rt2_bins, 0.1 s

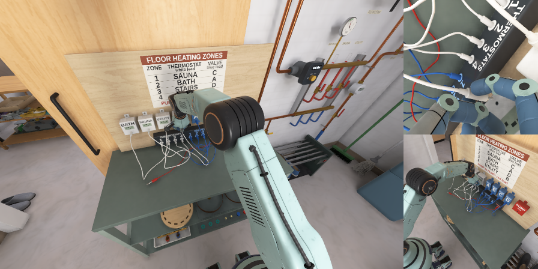R 680 128 174, 37 0 -93, 93 0 37, 18, tips 0 28 100, 11 2 133, -11 3 133. Base. Camera 53 186 685, 72 -21 -66, -28 -96 0

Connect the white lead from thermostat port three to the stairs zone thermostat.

0 129 127 128 128 128 128 250 128 128 128 128 128 128 128 128 128 128 128 128
